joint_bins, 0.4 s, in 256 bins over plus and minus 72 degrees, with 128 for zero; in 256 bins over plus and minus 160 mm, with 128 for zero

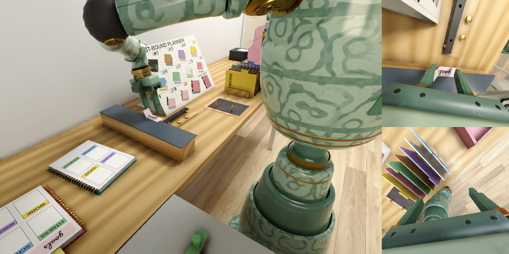R joints 99 47 -103 105 -119 95 -152, 465 -232 998, 0 0 -100, 0 -100 0, 110. L joints 65 72 -85 96 -117 89 115, 369 412 868, -21 -13 -97, -84 -48 25, 45. Torso joints 371. Base. Camera -336 580 1232, 77 -35 -53, -42 -91 -1

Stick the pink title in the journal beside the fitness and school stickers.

128 128 128 128 128 128 128 255 128 127 128 126 128 128 127 69 128 128 128 128
